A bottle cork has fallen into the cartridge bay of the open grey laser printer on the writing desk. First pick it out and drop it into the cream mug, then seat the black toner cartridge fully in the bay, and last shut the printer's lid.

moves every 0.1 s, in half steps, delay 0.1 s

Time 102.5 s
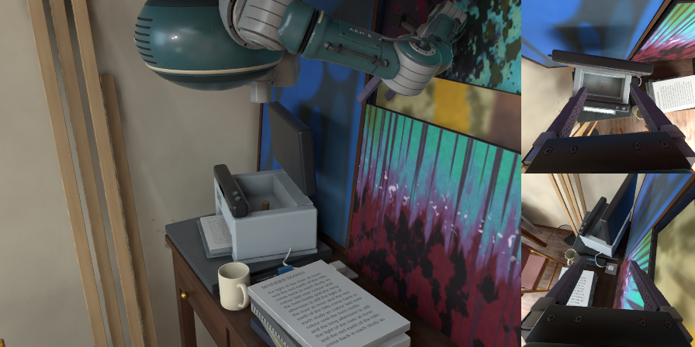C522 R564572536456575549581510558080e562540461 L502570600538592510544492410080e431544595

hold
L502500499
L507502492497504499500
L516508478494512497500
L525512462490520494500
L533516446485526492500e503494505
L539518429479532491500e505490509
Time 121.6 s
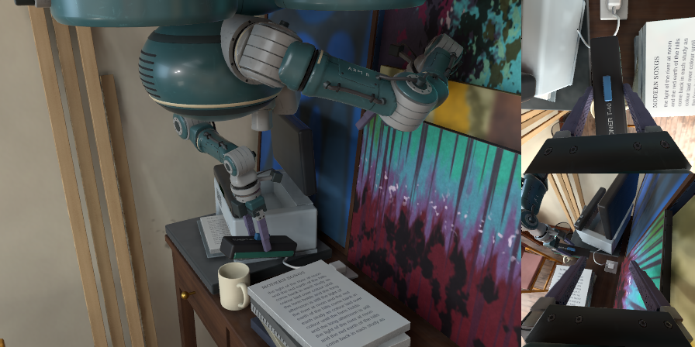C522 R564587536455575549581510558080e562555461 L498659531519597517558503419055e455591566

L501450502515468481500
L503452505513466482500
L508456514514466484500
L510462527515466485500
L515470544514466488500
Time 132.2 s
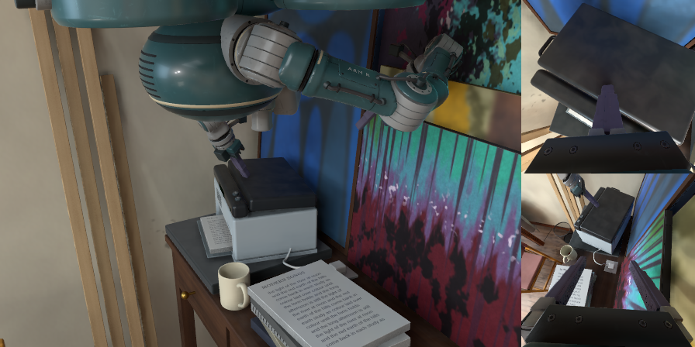C522 R564587536456575549581510558080e562555461 L489644601536584540574500432000e435554599

L500508500
L500506500
L500504500
L500504500
L500504500
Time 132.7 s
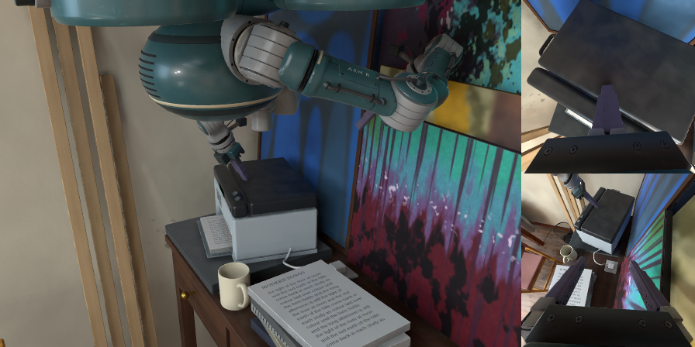C522 R564587536456575549581510558080e562555461 L489645601536584540574500432000e435555599

L500504500
hold
hold
L499494498500500500540
L498482496500500500540
L494462494500500500540
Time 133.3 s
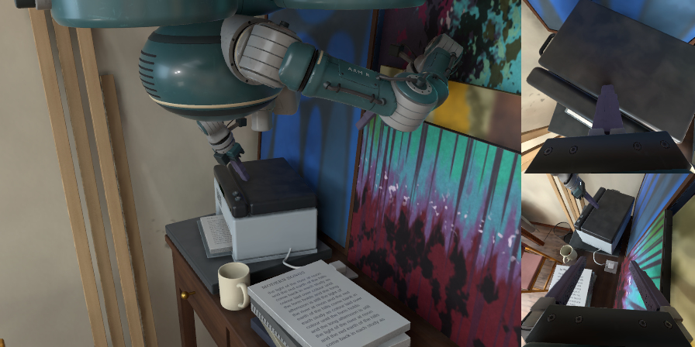C522 R564587536456575549581510558080e562555461 L489644601536584540574500432000e435554599

L490448490500500500540
L485442485500500500540
L484446483500500500540
L487458484500500500540
L490472490500500500540
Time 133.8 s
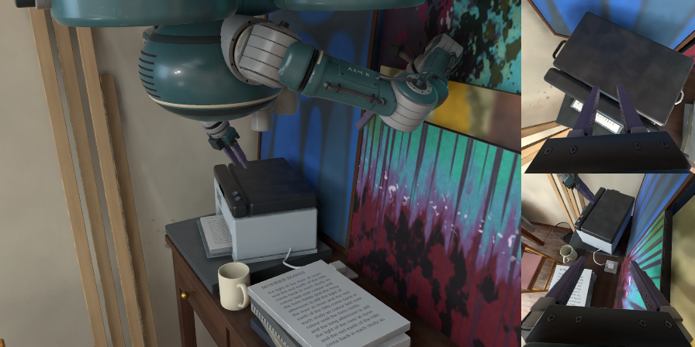C522 R564587536456575549581510558080e562555461 L485631597536584539574500432045e435543603

L494486494500500500539
hold
hold
hold
hold
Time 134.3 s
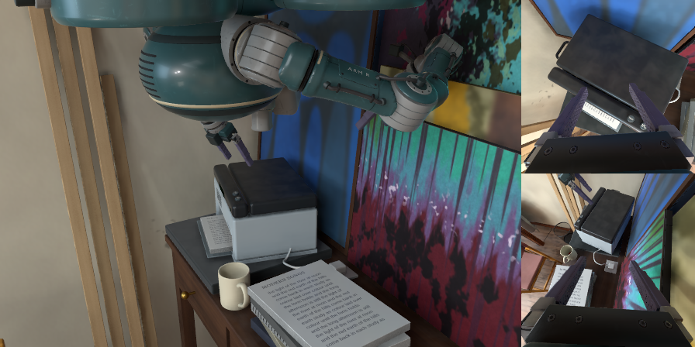C522 R564587536456575549581510558080e562555461 L485629596536584539574500432080e436541603

hold
hold
hold
hold
hold
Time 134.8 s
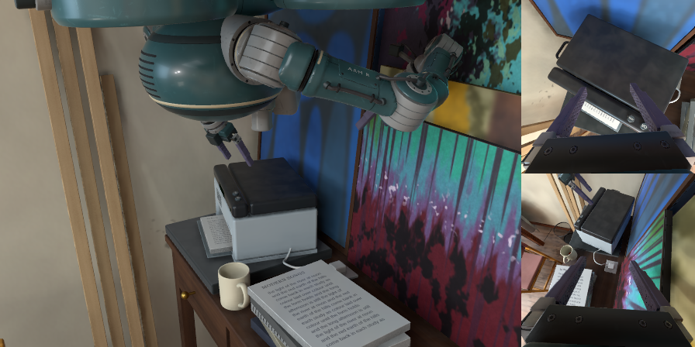C522 R564587536456575549581510558080e562555461 L485629596536584539574500432080e436541603

hold
hold
hold
hold
hold
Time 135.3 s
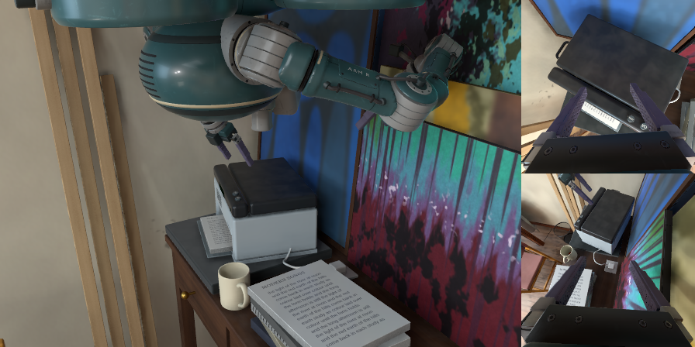C522 R564587536456575549581510558080e562555461 L485629596536584539574500432080e436541603

done
